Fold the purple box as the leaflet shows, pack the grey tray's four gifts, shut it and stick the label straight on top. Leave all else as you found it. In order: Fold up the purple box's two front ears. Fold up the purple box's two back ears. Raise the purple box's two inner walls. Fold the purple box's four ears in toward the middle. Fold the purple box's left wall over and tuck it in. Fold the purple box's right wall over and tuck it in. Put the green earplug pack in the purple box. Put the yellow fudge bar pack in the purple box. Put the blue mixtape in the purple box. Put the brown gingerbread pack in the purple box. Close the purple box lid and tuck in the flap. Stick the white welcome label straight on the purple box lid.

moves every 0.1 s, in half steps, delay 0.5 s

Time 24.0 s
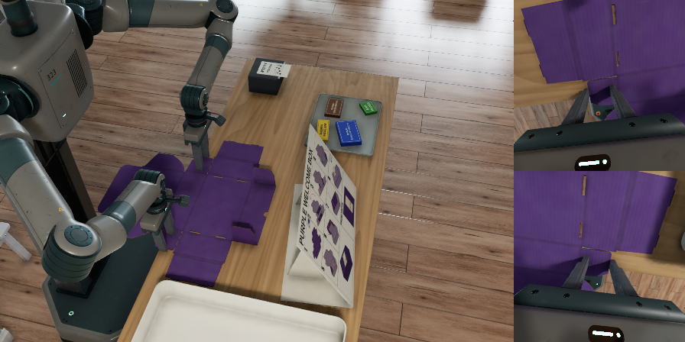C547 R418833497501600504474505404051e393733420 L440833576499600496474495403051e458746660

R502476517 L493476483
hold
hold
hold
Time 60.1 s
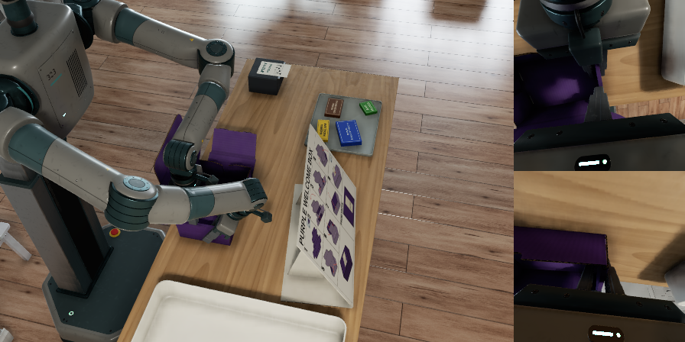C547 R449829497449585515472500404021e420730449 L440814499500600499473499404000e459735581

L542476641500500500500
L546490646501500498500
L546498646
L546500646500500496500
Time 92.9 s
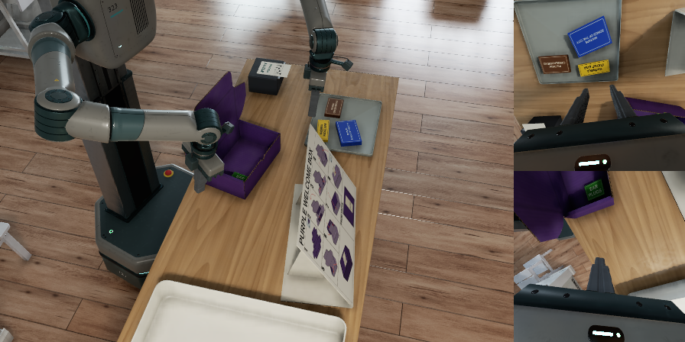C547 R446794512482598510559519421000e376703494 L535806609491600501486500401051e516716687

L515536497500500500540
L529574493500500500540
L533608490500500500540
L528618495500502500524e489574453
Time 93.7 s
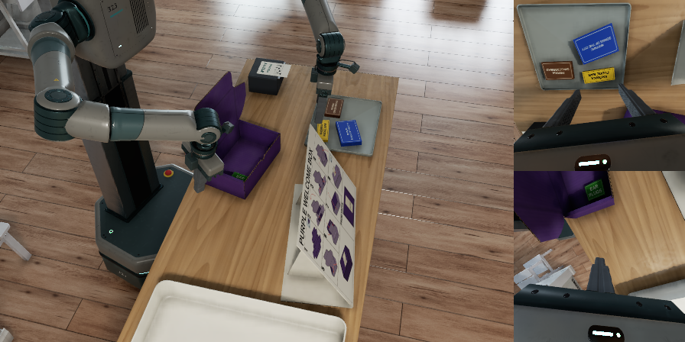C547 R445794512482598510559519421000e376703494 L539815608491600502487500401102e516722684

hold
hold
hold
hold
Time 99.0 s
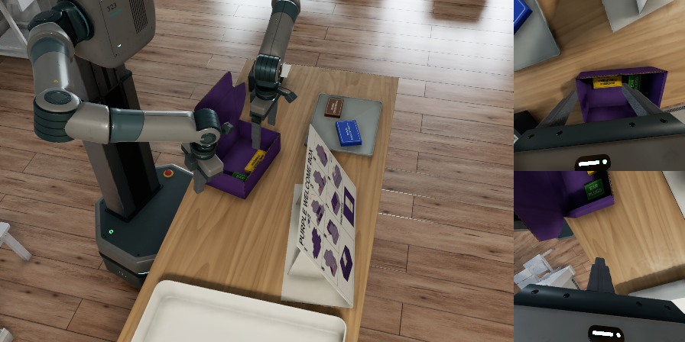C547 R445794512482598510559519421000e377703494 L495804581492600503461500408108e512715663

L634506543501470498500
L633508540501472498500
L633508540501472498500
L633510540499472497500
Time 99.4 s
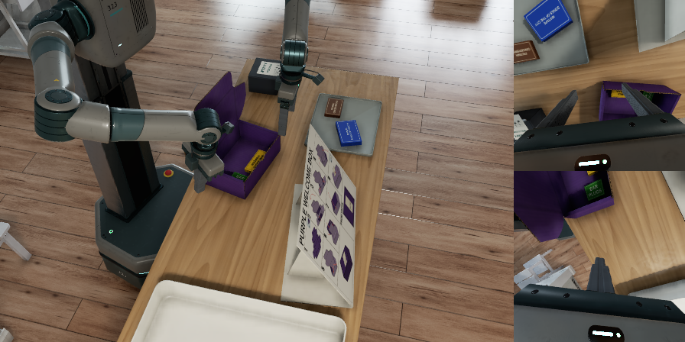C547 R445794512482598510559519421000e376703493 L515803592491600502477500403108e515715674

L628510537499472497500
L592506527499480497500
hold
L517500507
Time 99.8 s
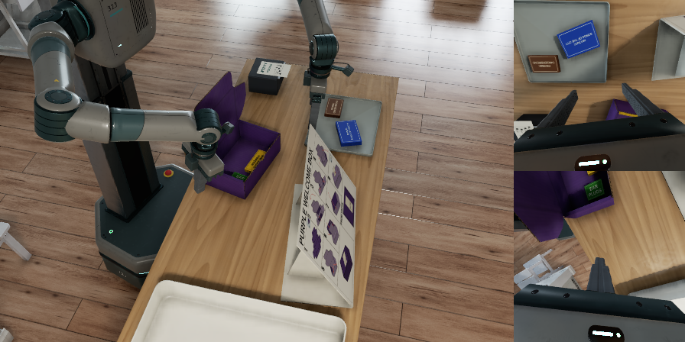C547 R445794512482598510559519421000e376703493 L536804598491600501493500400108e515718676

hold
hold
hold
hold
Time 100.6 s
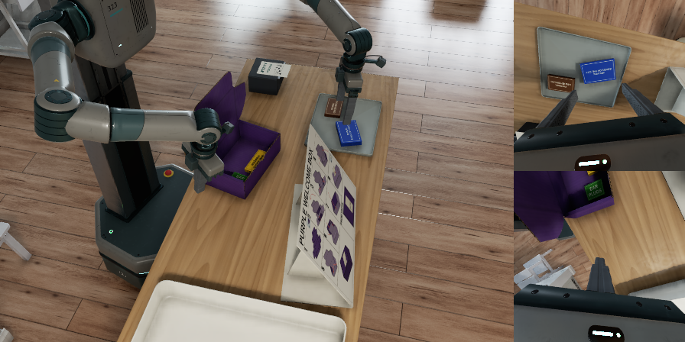C547 R445794512482598510559519421000e376703493 L557806604492600499508500400108e514721673

L530618500
L515604501
L505582503
L498550504
hold
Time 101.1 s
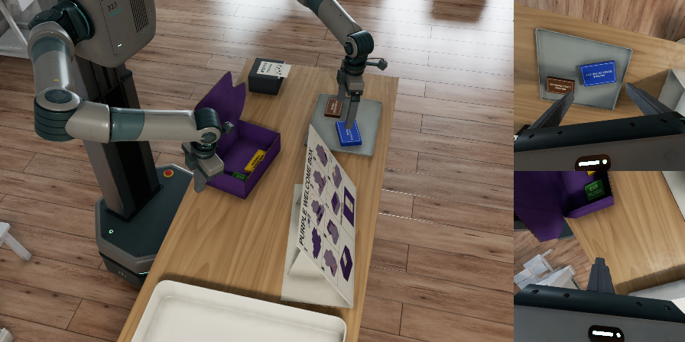C547 R445794512482598510559519421000e376703493 L560813603491600499508500400127e512727667

hold
hold
hold
L495498504
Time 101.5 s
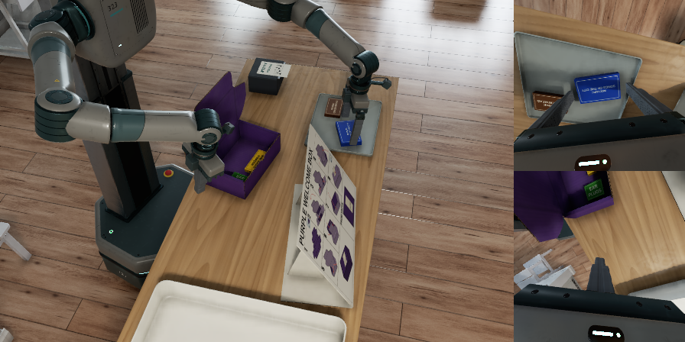C547 R446794512482598510559519421000e376703493 L563829603491600500508500400127e507738658

hold
hold
L493496508
hold
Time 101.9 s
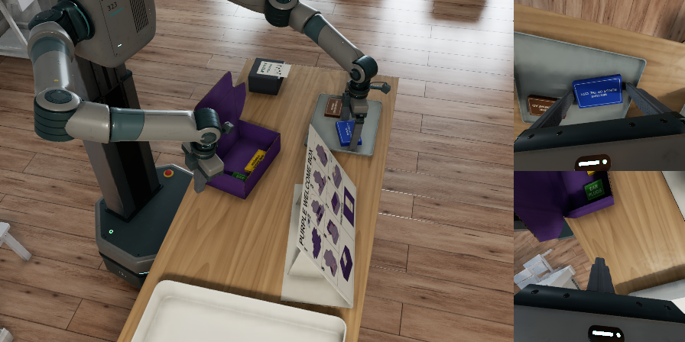C547 R445794512482598510559519421000e376703493 L563831603491600500508500400127e507739658

hold
hold
hold
L496496503500500500460
L496496503500500500460
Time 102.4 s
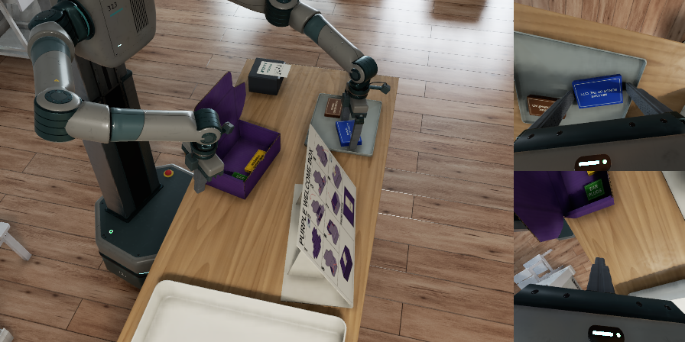C547 R445794512482598510559519421000e376703493 L563831603491600500508500400127e508739659

L494496503500500500460
L494498503500500500490
L495498504500500500490
L495498504500500500490
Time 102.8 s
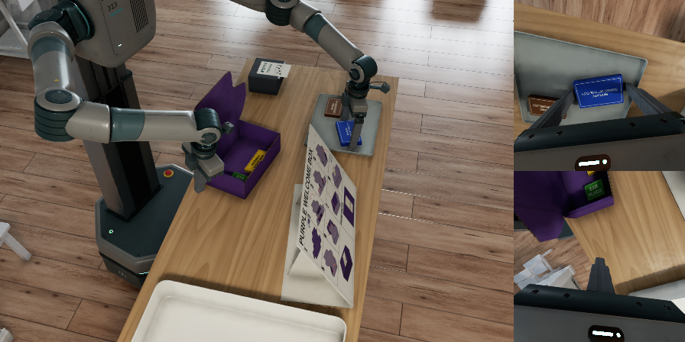C547 R445794512482598510559519421000e376703493 L563831604491600500508500400123e508739659

hold
hold
hold
hold
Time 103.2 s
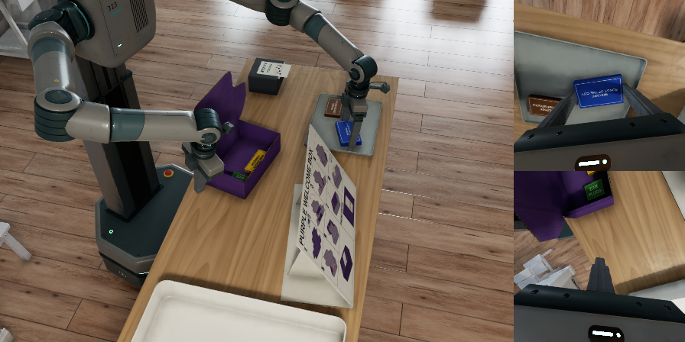C547 R445794512482598510559519421000e376703493 L563831603491600500508500400108e508739659

L487454502500502500500
L476412498500504500500e525438543
L452380492498510499500e536416565
L424380489499514502500e528414563
L399394484499520502500e521424554
L384410478501522503500e512438536
L373434475501526503500e507452520
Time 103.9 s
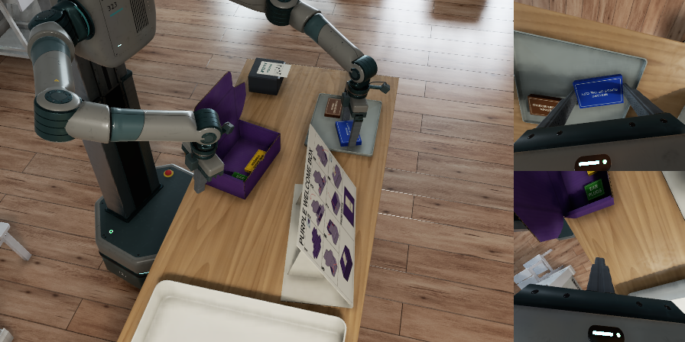C547 R446794512482598510559519421000e376703493 L562829603491600500507501400108e510735663

L364454470501528503500
L358470469501530503500
L355476469501530503500
Re508504502 L355482469501528503500e494486477
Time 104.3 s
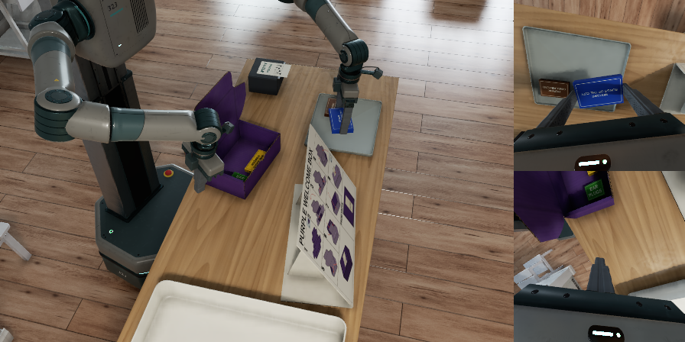C547 R445793512482598510559519421000e376703493 L551811601493600500499500400108e514721674

L356486468499528502500e493484467
L355492465499526502500e491492454
L353496464499524502500e488498450
L356500463500520500500e485500440
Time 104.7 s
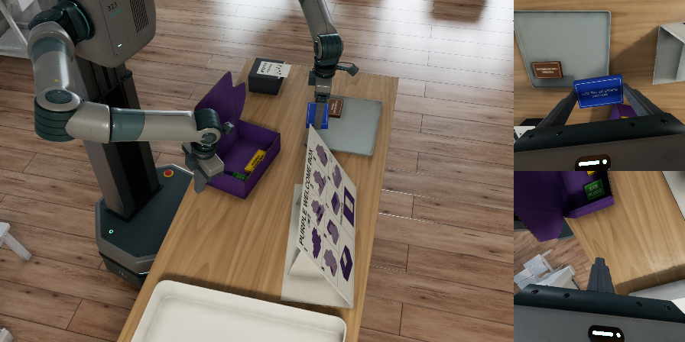C547 R445794512482598510559519421000e376703494 L530803596492600502484500401108e515716676

L356504463500520500500
L359504462500520500500
L362514464501518503500
L380542469499516502500
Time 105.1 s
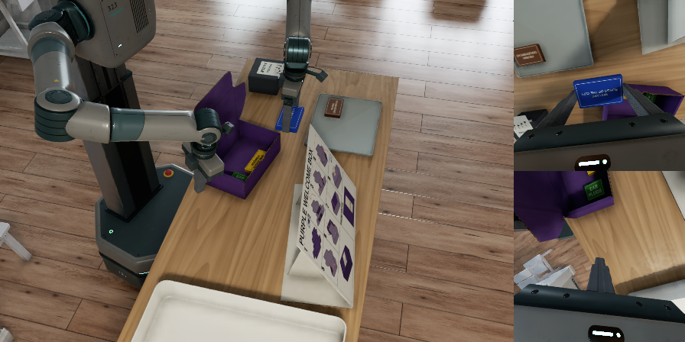C547 R445794512482598510559519421000e376703494 L507802590492600503469500405108e514713671

L404574475499512502500e473554436
L439608487499508502500e476572451
L469624495e480580466
L488620501e484578483
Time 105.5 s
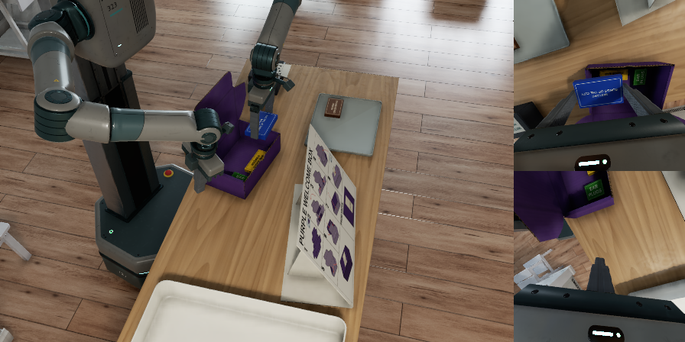C547 R445794512482598510559519421000e376703493 L484803584493600504459501409108e510714660

L496602503
L498566504
L498534504
hold
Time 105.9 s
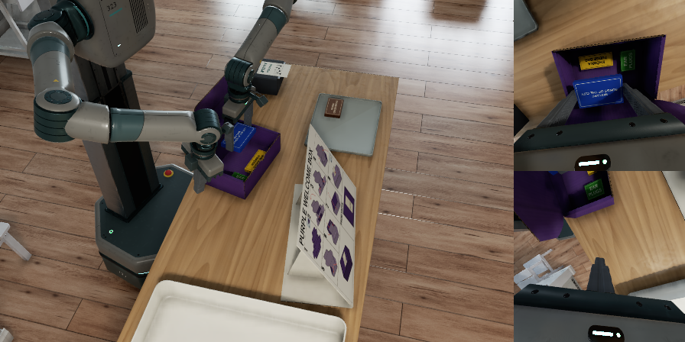C547 R445794512482598510559519421000e377703494 L469815580493600505453501412108e507723651

hold
hold
hold
L501456503500500500510
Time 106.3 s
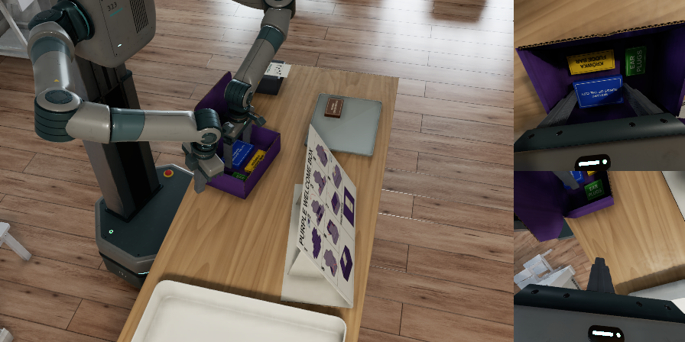C547 R445794512482598510559519421000e376703494 L469831580492600504453500412108e505732650

L501414503500500500509
L504376505e513422509
L509368512
L536382526500498500500
L564408541500496500500
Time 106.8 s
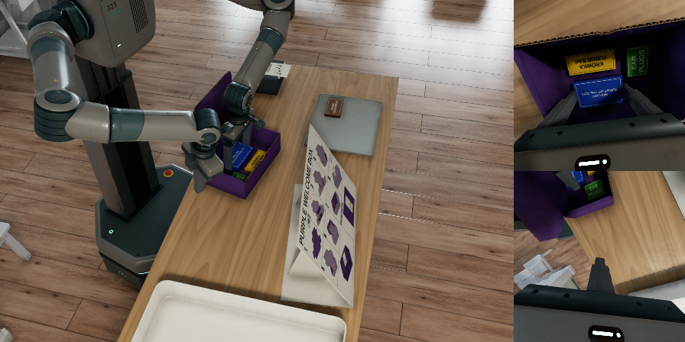C547 R445794512482598510559519421000e377703494 L469831580493600504452500412108e505731650

L589440557502494501500
L607466567502492501500
Re505502503 L614484571500492500500e527488589
L618490573500492500500e523492592
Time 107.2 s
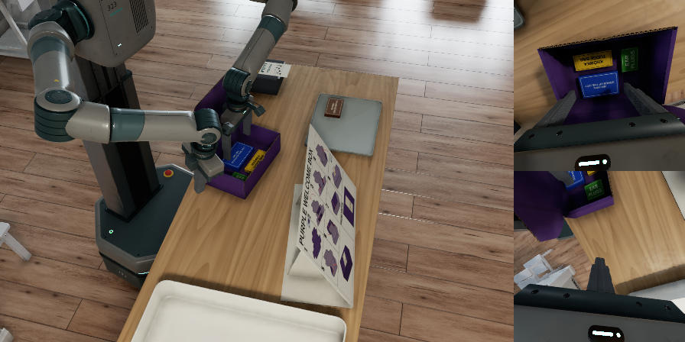C547 R445794512482598510559519421000e377703493 L470813581493600504453500412117e508719653

L618492573500492500500e519496587
L617494574500492500500e515498585
L615496578500492500500e512502579
L613500581500492500500e509504575
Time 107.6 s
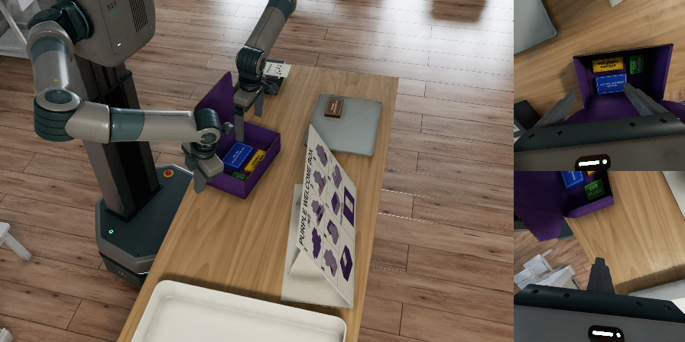C547 R445794512482598510559519421000e377703494 L484804589492600504456500410117e513714667

Re506510501 L609502588500490500500e507506579
L604506593501488498500e504508577
L600508597501488498500e501508578
L598506596501488498500e500508568
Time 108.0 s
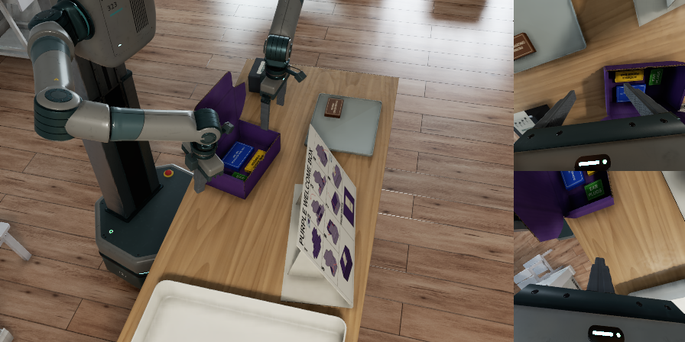C547 R445794512482598510559519421000e377702494 L503803600492600503460500409117e516713682

L597506598501490498500e498508563
L597508598501488498500e496512562
L599510599500488500500e496512554
L593508593500488500500e496510546
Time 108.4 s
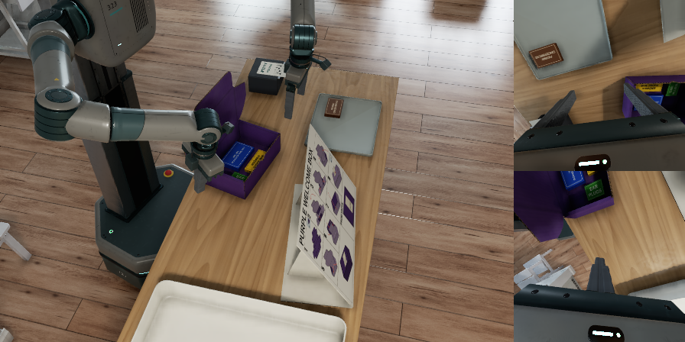C547 R445794512482598510559519421000e376703493 L521804614491600503465500406117e517714695

L565506569
L534502539
hold
L503498504
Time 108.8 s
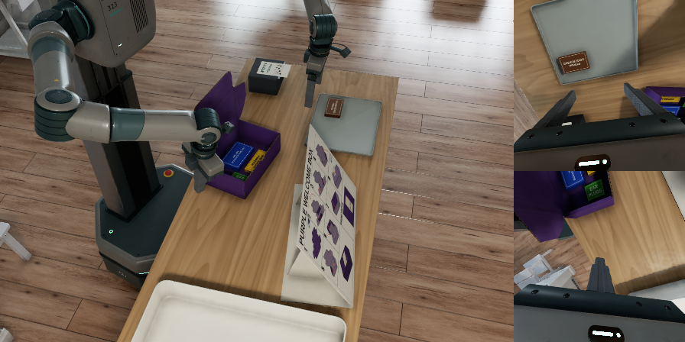C547 R445794512482598510559519421000e376703493 L537805629492600503471500404117e516715707

hold
hold
hold
hold
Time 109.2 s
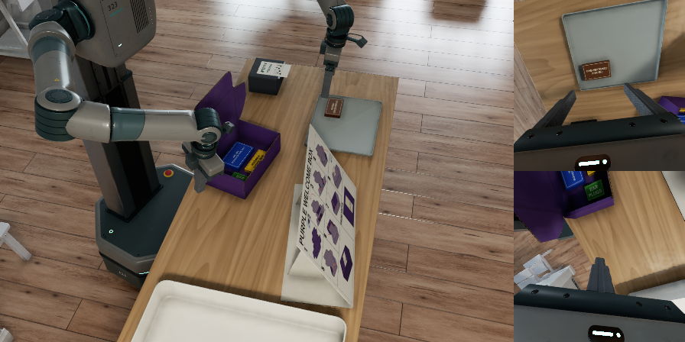C547 R446794512482598510559519421000e376703493 L548806639491600502475500403117e516716711

hold
L498498499
L499498497
L499498497
hold
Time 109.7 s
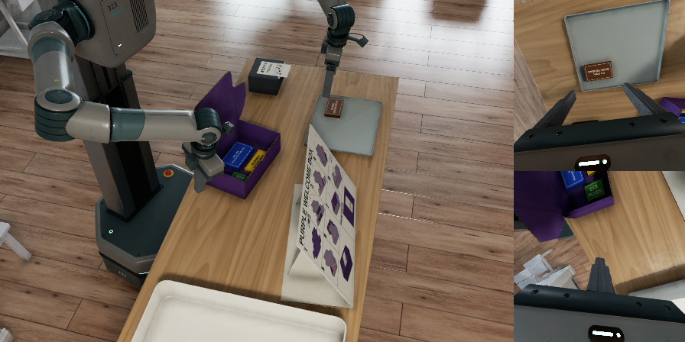C547 R446794512482598510559519421000e376703493 L548806639491600502475500403117e516715711

hold
hold
L515536494500500500486
L529574488
L532608488
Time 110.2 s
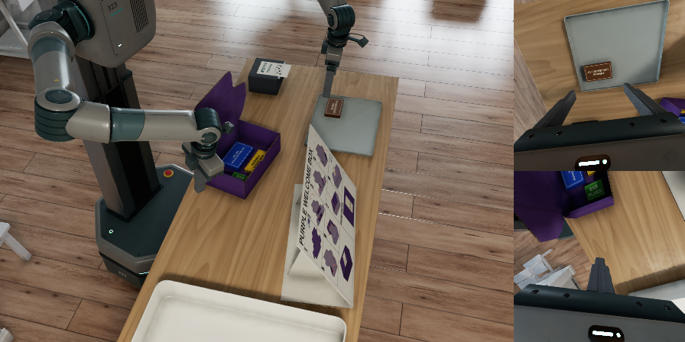C547 R446794512482598510559519421000e376703493 L548806639491600502475500403117e516716711

L526618489e499572447
L515604494e498560453
L505580498
L500548500
hold
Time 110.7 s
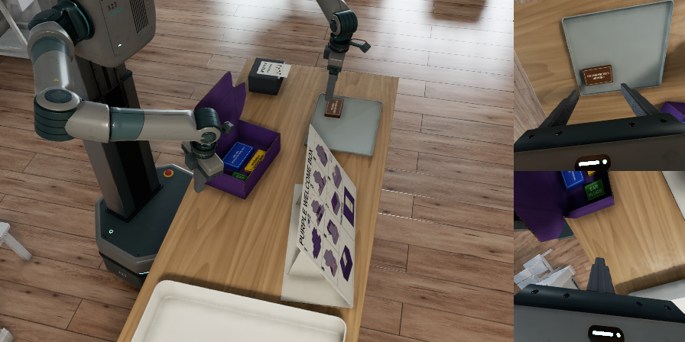C547 R445794512482598510559519421000e376703494 L552815637491600503475500403103e516721706

L499508502
hold
L499498502
hold
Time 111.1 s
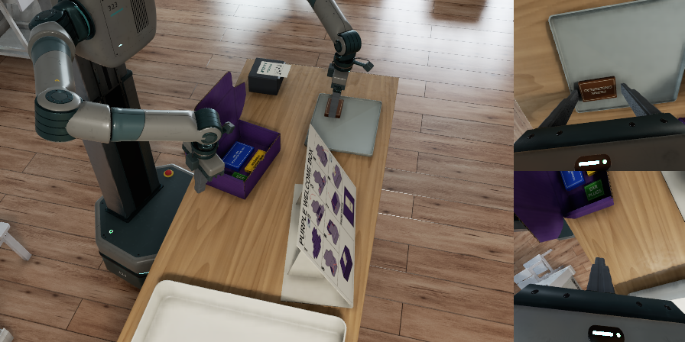C547 R446794512482598510559519421000e376703493 L554830636491600503475500403103e516729700

hold
hold
hold
L499496502
hold
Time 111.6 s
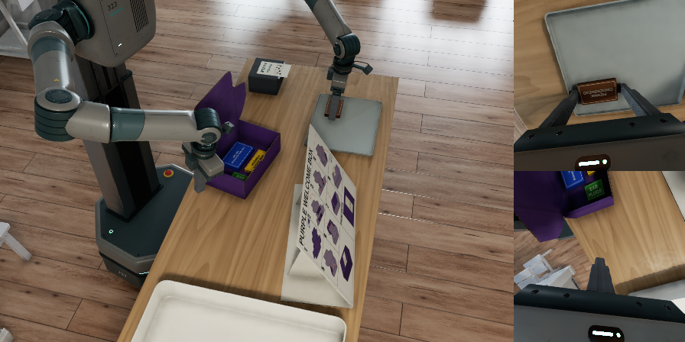C547 R445794512482598510559519421000e376703493 L554831636491600502475500403103e516730700

hold
L499498502500500500460
L497498501500500500460
L497498501500500500460
L497498501500500500490
L497498501500500500490
L497498501498500499490
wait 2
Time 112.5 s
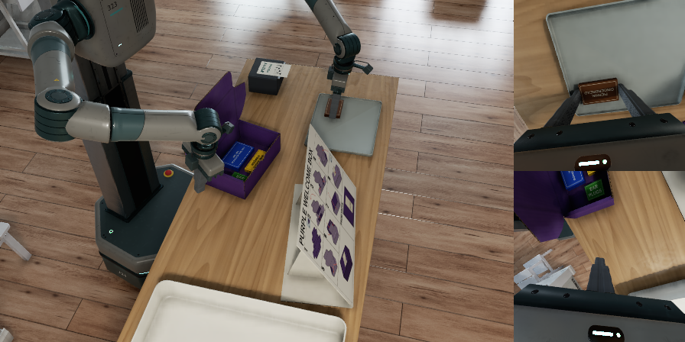C547 R446794512482598510559519421000e376703493 L554831637491600502475500403089e516730700

hold
hold
hold
hold
hold
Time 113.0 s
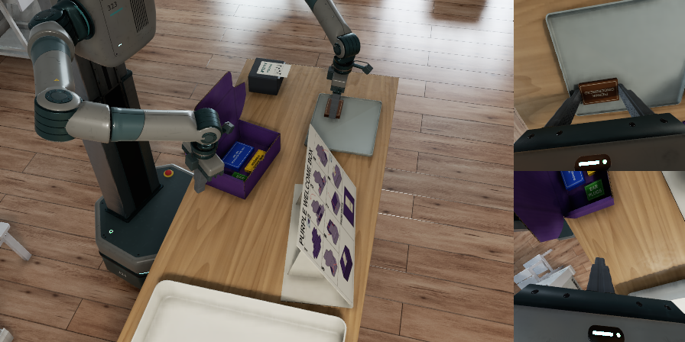C547 R446794512482598510559519421000e376703493 L554831637491600502475500403089e516730701

L497500501
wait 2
L491456495
L482414488500500500500
L462384473500504500500e506434506
L439382458502506501500e505434496
L419396443502508501500e504440484
L409412433502510501500
L399436423502512501500
